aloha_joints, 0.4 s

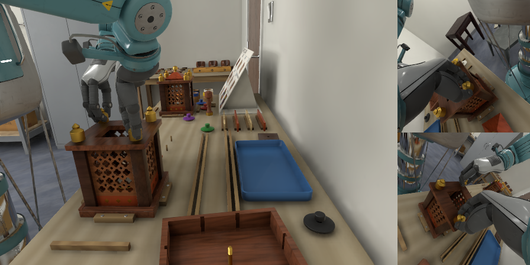R joints 74 25 -91 77 112 -64 -75, 430 -53 1002, 0 1 -100, -43 90 1, 17, tips 16 31 124, 24 64 125, 6 63 125. L joints 105 27 -139 117 97 -10 -21, 319 62 1000, 0 0 -100, 7 100 0, 17, tips 16 -31 124, 24 -64 125, 7 -62 125. Torso joints 451. Base. Camera 590 -494 1153, -9 94 -34, 100 8 -5
[1.835, 0.474, -2.434, 2.040, 1.696, -0.175, -0.372, 0.18, 0.016, -0.031, 0.124, 0.024, -0.064, 0.125, 0.007, -0.062, 0.125, 1.288, 0.437, -1.580, 1.340, 1.956, -1.113, -1.307, 0.17, 0.016, 0.031, 0.124, 0.024, 0.064, 0.125, 0.006, 0.063, 0.125, 0.451, 0.000, 0.000, 0.000]

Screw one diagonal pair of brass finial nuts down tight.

[1.763, 0.534, -2.322, 2.016, 1.822, -0.309, -0.599, 0.02, 0.016, -0.049, 0.118, 0.022, -0.053, 0.122, 0.006, -0.053, 0.121, 1.292, 0.465, -1.591, 1.392, 1.931, -1.052, -1.216, 0.02, 0.017, 0.050, 0.118, 0.022, 0.054, 0.122, 0.006, 0.053, 0.121, 0.451, 0.000, 0.000, 0.000]
